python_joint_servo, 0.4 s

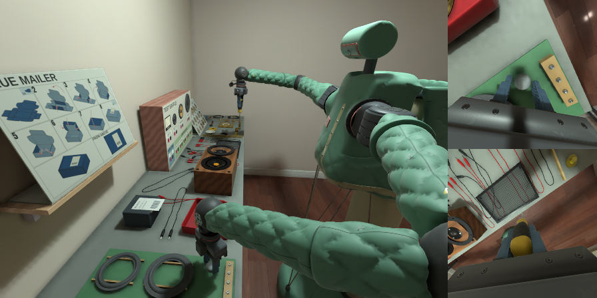R joints 120 84 -109 118 -82 98 -127, 590 -531 1138, 0 1 -100, -33 -94 -1, 29. L joints 93 77 -117 117 -101 68 -93, 600 479 826, 0 0 -100, -71 71 0, 41. Torso joints 690. Base. Camera 495 952 1443, 13 -91 -40, -99 -14 1
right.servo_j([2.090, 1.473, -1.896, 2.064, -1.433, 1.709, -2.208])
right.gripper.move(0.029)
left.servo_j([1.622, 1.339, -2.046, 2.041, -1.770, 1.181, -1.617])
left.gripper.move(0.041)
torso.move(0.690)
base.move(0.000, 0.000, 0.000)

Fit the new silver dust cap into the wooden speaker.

right.gripper.move(0.019)
left.servo_j([1.622, 1.339, -2.045, 2.041, -1.768, 1.184, -1.618])
left.gripper.move(0.033)
